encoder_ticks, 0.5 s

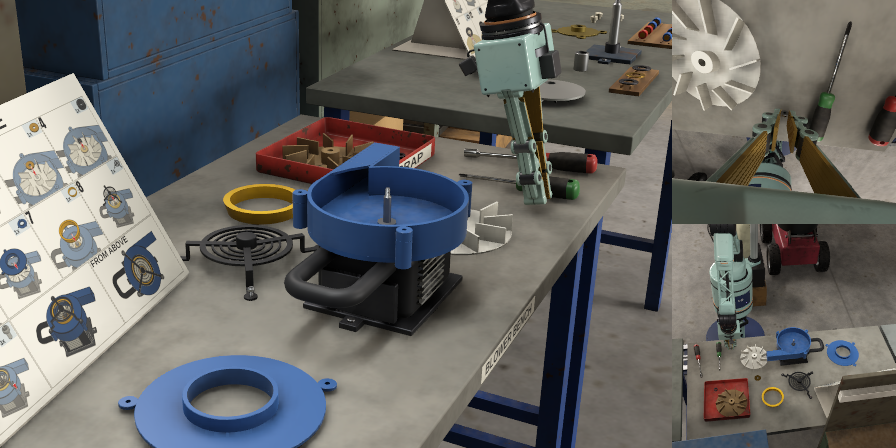R joints 35 39 124 -2 30 -3, 468 -318 38, -21 12 -97, -51 -86 0, 14. Torso joints 104. Base. Camera 817 1106 603, -3 -92 -40, -100 3 0
2450,2496,3461,2026,2392,2016,14,104,0,0,2048

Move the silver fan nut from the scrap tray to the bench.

2436,2650,3205,2013,2840,2030,9,104,0,0,2048
